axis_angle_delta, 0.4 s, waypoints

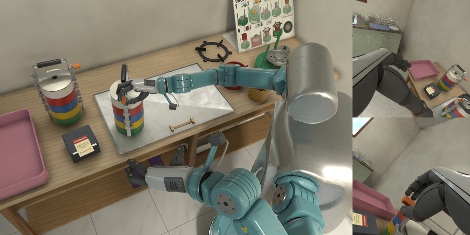R 684 -40 284, 67 29 -69, 65 22 73, 23, tips 15 28 124, 23 66 125, 4 66 123. L 436 317 545, 44 -72 -54, -82 -57 10, 96, tips 15 12 123, 21 -106 124, 4 -106 125. Base. Camera 311 666 1137, 15 -62 -77, -96 -28 4

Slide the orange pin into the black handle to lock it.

right position: 0.0 0.2 0.0; rotation: -0.98 -0.22 0.02 0.5; gripper: 2.9; thumb: 0.0 -0.3 0.1; index: 0.0 0.2 0.0; middle: 0.0 0.2 0.2
left position: 0.0 0.0 0.0; rotation: -0.31 0.33 0.89 0.1
base: 0.0 0.0 0.0
